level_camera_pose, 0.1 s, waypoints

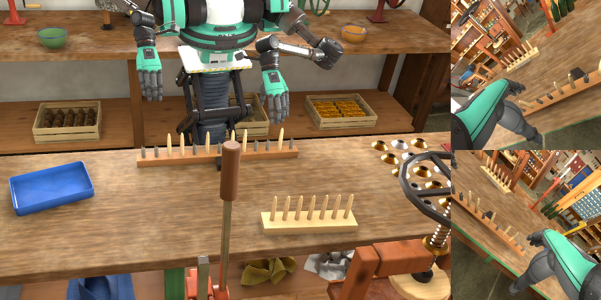R -190 699 1274, 0 100 0, 29 0 -96, 96, tips 15 -12 123, 20 106 124, 4 98 125, -13 103 122, -28 103 103. L 185 758 1264, 0 100 0, -29 0 96, 96, tips 15 12 123, 21 -106 124, 4 -106 125, -13 -107 122, -28 -104 102. Base. Camera 913, 3 59 81, 100 -6 0
R453675569500600500529500404096t500500500i500500500m500500500r500500500l500500500 L546689566500600500471500596096t500500500i500500500m500500500r500500500l500500500 B500500500

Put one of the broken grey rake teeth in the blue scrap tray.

R453675569500600500529500404081i497500500m501457480r500460491l502472506
